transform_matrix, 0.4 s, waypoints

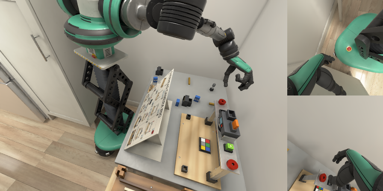R 201 -683 1095, -27 -18 -95, 30 -95 9, 45, tips 15 17 124, 24 76 125, 6 79 125, -10 40 66, -21 39 60. L 70 271 516, -64 5 -76, -74 23 64, 96, tips 15 12 123, 21 -106 124, 4 -106 125, -13 -107 122, -28 -104 102. Base. Camera -420 -652 1484, 54 44 -72, 65 -76 3
right matrix: 0.915 0.297 -0.272 0.201 0.256 -0.950 -0.177 -0.683 -0.311 0.092 -0.946 1.095; gripper: 0.045; thumb: 0.015 0.017 0.124; index: 0.024 0.076 0.125; middle: 0.006 0.079 0.125; ring: -0.010 0.040 0.066; little: -0.021 0.039 0.060
left matrix: -0.207 -0.737 -0.643 0.070 -0.972 0.227 0.053 0.271 0.107 0.636 -0.764 0.516; gripper: 0.096; thumb: 0.015 0.012 0.123; index: 0.021 -0.106 0.124; middle: 0.004 -0.106 0.125; ring: -0.013 -0.107 0.122; little: -0.028 -0.104 0.102
base: 0.000 0.000 0.000

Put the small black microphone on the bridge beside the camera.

right matrix: 0.943 0.274 -0.187 0.294 0.254 -0.959 -0.127 -0.653 -0.214 0.072 -0.974 1.061; gripper: 0.039; thumb: 0.016 0.023 0.123; index: 0.024 0.072 0.124; middle: 0.006 0.074 0.124; ring: -0.010 0.040 0.065; little: -0.022 0.039 0.059
left matrix: -0.208 -0.736 -0.645 0.070 -0.972 0.231 0.051 0.270 0.111 0.637 -0.763 0.516
base: 0.000 0.000 -0.001
